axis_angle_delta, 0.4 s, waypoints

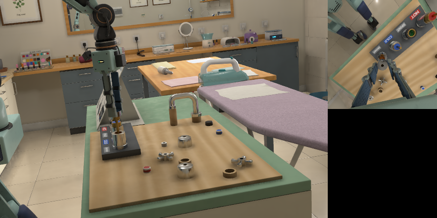R 410 15 161, 1 0 -100, 47 88 0, 35. Base. Camera 365 -1171 436, 16 96 -24, 98 -19 -10

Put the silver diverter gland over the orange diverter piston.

position: 0.0 0.0 -1.2; gripper: 2.6
base: 0.0 0.0 0.0
